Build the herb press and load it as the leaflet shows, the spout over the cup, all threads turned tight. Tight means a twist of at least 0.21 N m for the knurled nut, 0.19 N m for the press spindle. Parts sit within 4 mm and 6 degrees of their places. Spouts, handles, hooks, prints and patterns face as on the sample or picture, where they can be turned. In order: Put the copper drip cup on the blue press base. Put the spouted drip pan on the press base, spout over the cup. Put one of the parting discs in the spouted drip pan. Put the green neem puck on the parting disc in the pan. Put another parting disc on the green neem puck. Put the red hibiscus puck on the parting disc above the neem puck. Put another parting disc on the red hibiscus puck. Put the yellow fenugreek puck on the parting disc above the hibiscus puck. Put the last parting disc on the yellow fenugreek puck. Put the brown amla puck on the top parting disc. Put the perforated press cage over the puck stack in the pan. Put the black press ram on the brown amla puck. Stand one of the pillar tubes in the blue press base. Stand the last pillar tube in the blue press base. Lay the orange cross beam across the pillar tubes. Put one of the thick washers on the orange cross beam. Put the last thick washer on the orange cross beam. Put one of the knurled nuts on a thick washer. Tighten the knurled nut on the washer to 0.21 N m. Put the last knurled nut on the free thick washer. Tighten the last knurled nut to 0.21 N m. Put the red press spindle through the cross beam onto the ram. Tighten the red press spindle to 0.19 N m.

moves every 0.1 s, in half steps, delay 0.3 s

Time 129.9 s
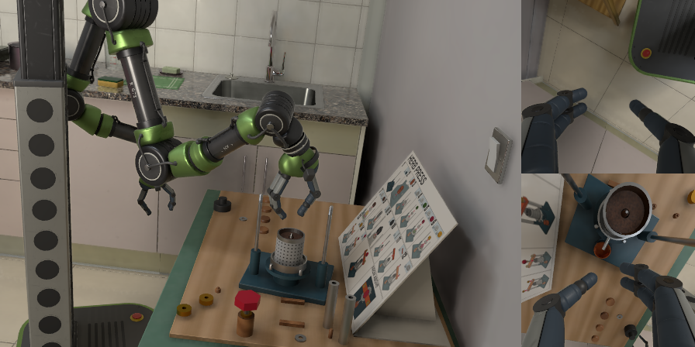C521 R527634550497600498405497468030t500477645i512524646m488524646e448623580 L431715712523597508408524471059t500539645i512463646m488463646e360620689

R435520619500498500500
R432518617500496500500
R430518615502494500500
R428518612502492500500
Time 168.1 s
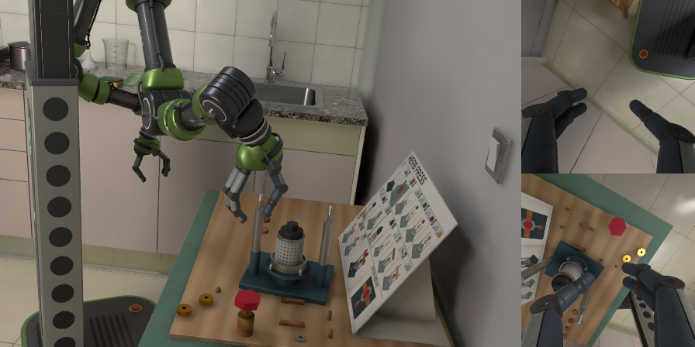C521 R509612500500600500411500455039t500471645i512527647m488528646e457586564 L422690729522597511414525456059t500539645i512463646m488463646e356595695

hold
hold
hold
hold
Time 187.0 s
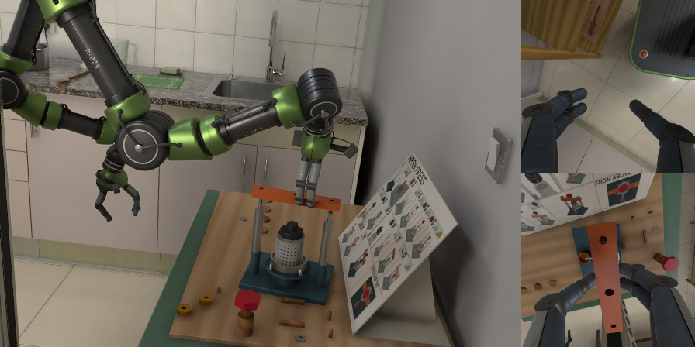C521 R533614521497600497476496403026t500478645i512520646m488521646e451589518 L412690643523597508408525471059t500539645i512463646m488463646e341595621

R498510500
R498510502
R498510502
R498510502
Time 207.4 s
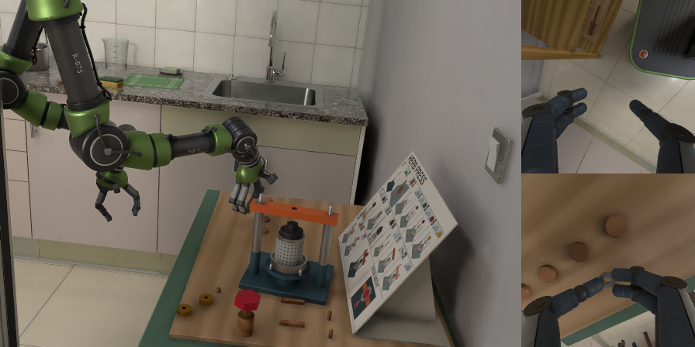C521 R505658597500600500446500416009t500486629i512512631m488512630e422599537 L412690643523597507407525471059t500539645i512463646m488463646e341595621

R546432401
R548436399
R548438399
R548442397
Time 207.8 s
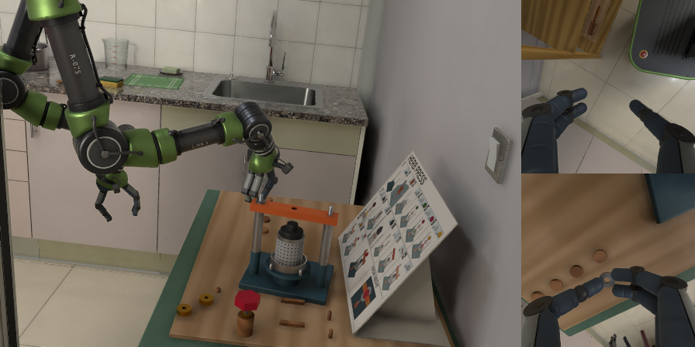C521 R514643579499600501445500416009t500486629i512512631m488512630e425599533 L412690643523597508407525471059t500539645i512463646m488463646e341595621

R548442395498502500500
R548444395
R550446395
R550448395
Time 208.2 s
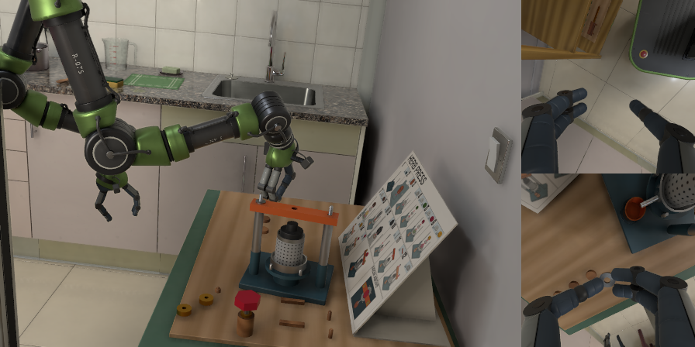C521 R523633561499600501445500416009t500486629i512512631m488512631e432598530 L412690643523597508408525471059t500539645i512463646m488463646e341595621

R550448393
R550448395
R550450397
R548456401
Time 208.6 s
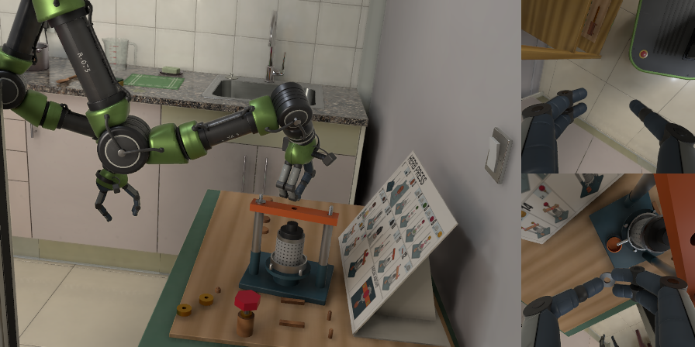C521 R533624542499600500445500417009t500486629i512512631m488512631e441594526 L412690643523597508408525471059t500539645i512463646m488463646e341595621

R542464411i500496497m500499500
R536474427
R525488449
R517500466i500497499
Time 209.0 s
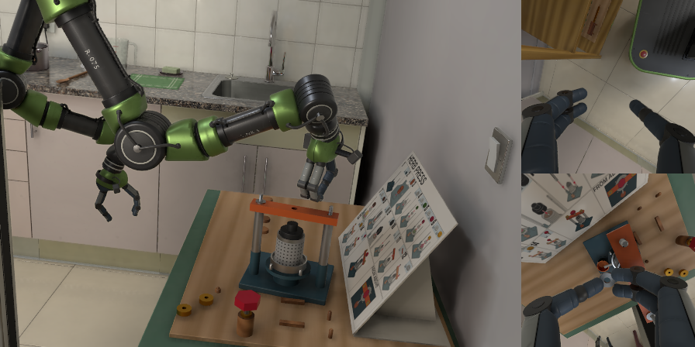C521 R542616525499600500445500417009t500486629i512512631m488512631e451589520 L412690643523597508407525471059t500539645i512463646m488463646e341595621

R506504482498502498500
R502502494500502498500i500499500
Rm500497499
R496498502500500500500
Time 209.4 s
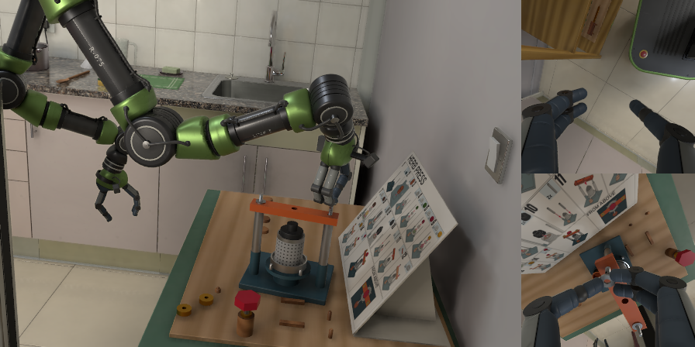C521 R546615517499600500444499417009t500486629i512510629m488513632e455586516 L412690643523597508407525471059t500539645i512463646m488463646e341595621

hold
Rt500502499
hold
Rm500496498
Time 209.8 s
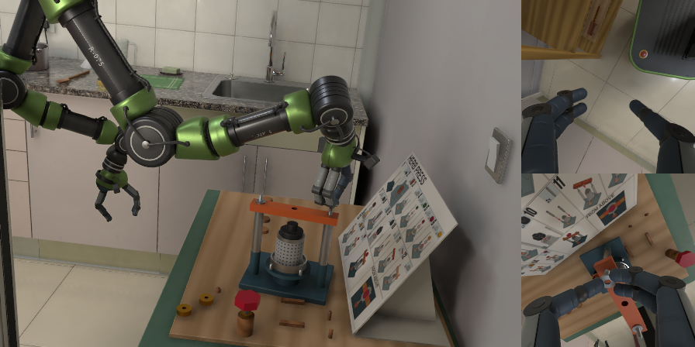C521 R546615517499600500444499417008t500486629i512510629m488514632e455586516 L412690643523597508407525471059t500539645i512463646m488463646e341595621

R498498500
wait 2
R500498500502500504500
R500496500506500508500
R502496500510500512500
R502496500512500514500
R502498500510500514500
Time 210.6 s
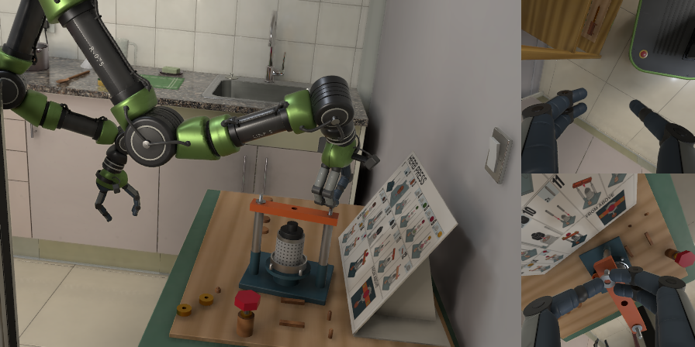C521 R546615517497600501444499417008t500486629i512510629m488514632e456586516 L412690643523597508408525471059t500539645i512463646m488463646e341595621

R500496500508500512500
hold
hold
hold
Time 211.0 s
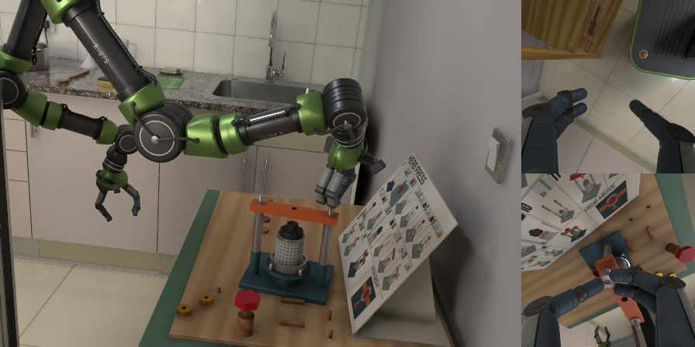C521 R546615517489599507444499417008t500486629i512510629m488514632e461582514 L412690643523597508407525471059t500539645i512463646m488463646e341595621

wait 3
R498500502
hold
hold
R496498502
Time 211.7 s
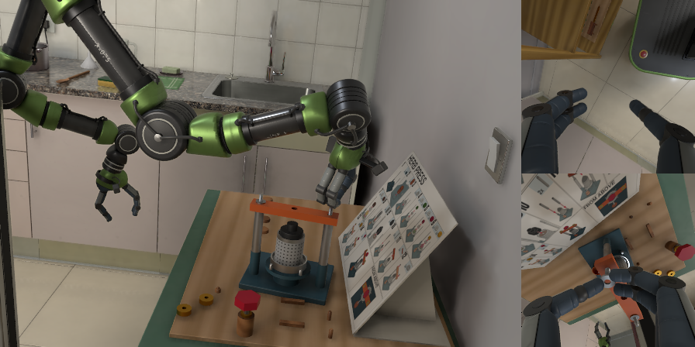C521 R546615517488599508444499417008t500486629i512510629m488514632e461582514 L412690643523597508407525471059t500539645i512463646m488463646e341595621

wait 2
R498500502
R498504500
R496508500t500502500m500495497
R496512500
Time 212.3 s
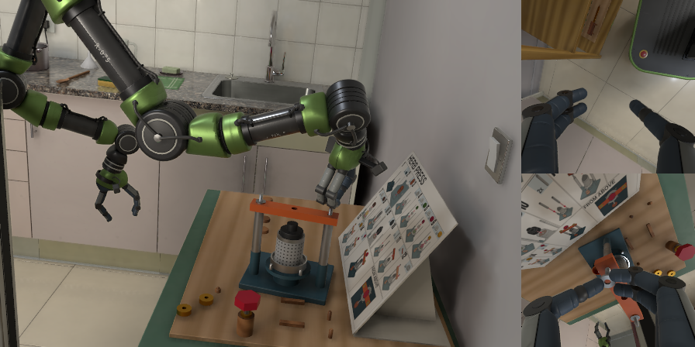C521 R546615518488599508444499417008t500486629i512510629m488514632e461582514 L412690643523597508407525471059t500539645i512463646m488463646e341595621

R496512500
R498512500
R498512500t500503498i500499500m500498499
R500512502t500502499m500498499
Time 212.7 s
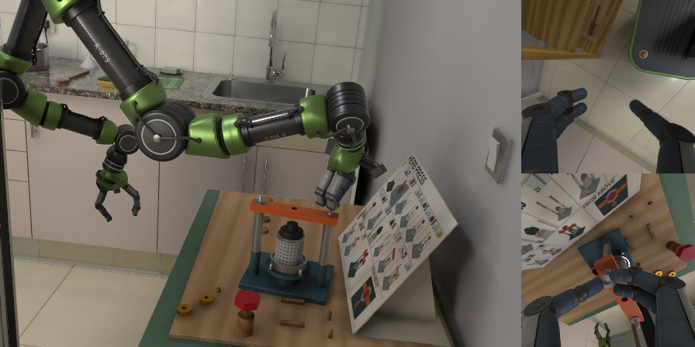C521 R546617517488599508444499417008t500486629i512510629m488513631e460582514 L412690643523597508407525471059t500539645i512463646m488463646e341595621

R500496502
Rm500497499
R498490500
hold
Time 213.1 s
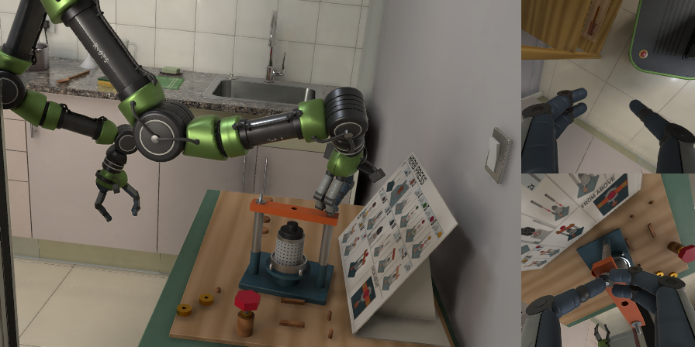C521 R546619517488599508444499417005t500489628i512510629m488511630e460583514 L412690643523597508408525471059t500539645i512463646m488463646e341595621

Rt500501500
hold
R500498502i500498500
R500502502i500499500
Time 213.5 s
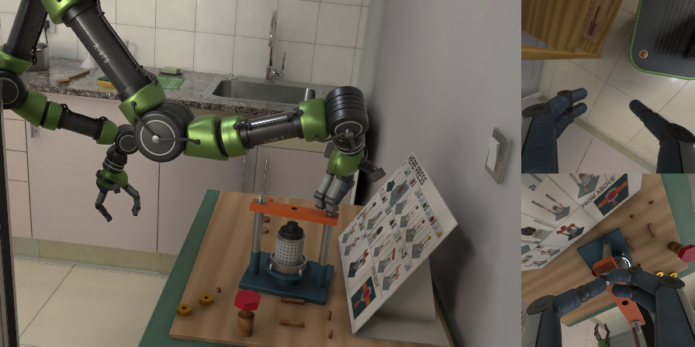C521 R546618517488599508444499417004t500489628i512510630m488511631e460583514 L412690643523597508407525471059t500539645i512463646m488463646e341595621

R500506502
R498510500i500499499
R498510500m500497499
R498512500
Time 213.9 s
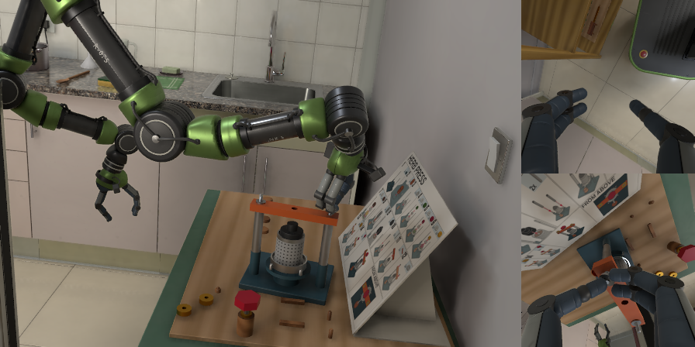C521 R546618517488599508444499417003t500490628i512509630m488511631e460583514 L412690643523597508408525471059t500539645i512463646m488463646e341595621

R498498500
Rm500496498
R498496500
hold
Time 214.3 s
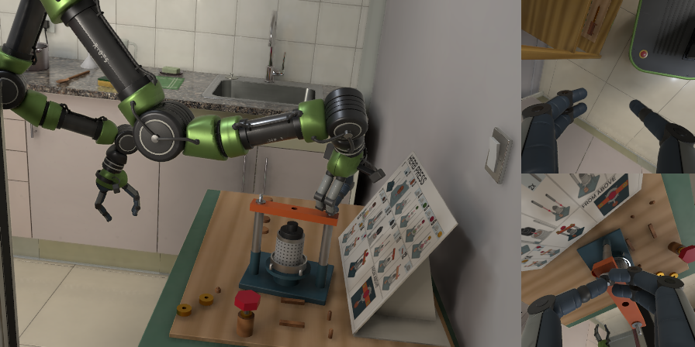C521 R546619518488599508444500417003t500491627i512509630m488512631e460583514 L412690643523597508408525471059t500539645i512463646m488463646e341595621

hold
hold
Rm500498499
Rt500500499i500501500m500501500
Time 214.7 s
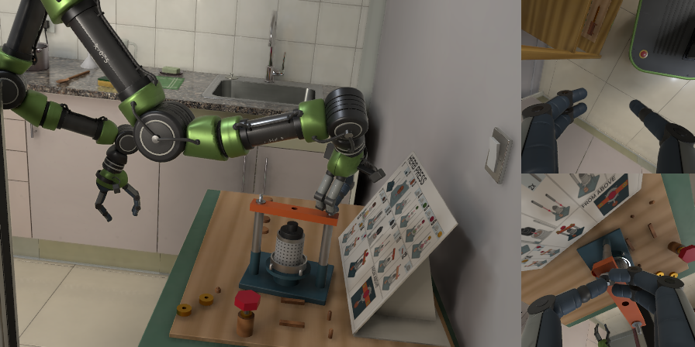C521 R546619517488599508444499417003t500491627i512509630m488511631e460583514 L412690643523597508407525471059t500539645i512463646m488463646e341595621

Rt500498500i500502500m500502500
Rt500497500i500503500m500503500
Rt500495501i500504500m500504500
Rt500493501i500507500m500506500
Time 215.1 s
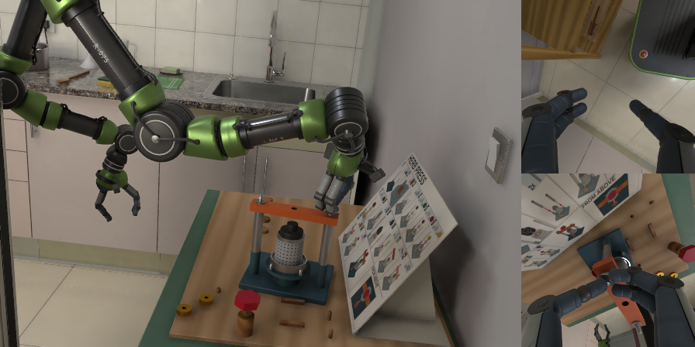C521 R546618517488599508444499417003t500490627i512510630m488512631e460583514 L412690643523597508408525471059t500539645i512463646m488463646e341595621

Rt500494501
Rt500496501
Rt500498501
hold
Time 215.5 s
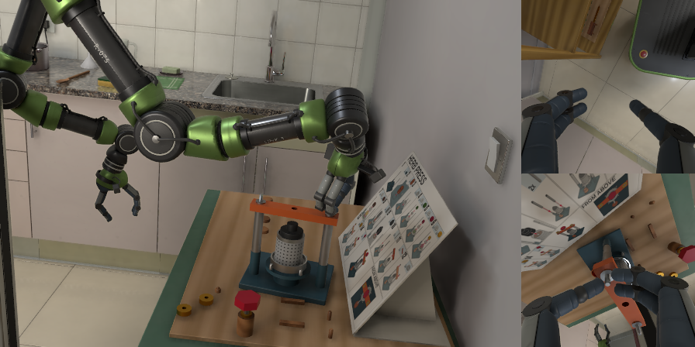C521 R546619517488599508444499417014t500484628i512515630m488516631e460583514 L412690643523597508407525471059t500539645i512463646m488463646e341595621

Rt500499501
hold
Rm500500499
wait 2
R498484500
R498472500
R498464500
R498466502
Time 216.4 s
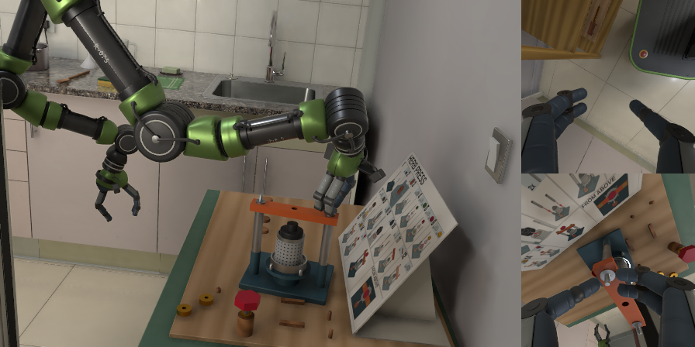C521 R546619517488599508444499417020t500481629i512518630m488518630e460583514 L412690643523597508407525471059t500539645i512463646m488463646e341595621

R498476502
hold
hold
hold
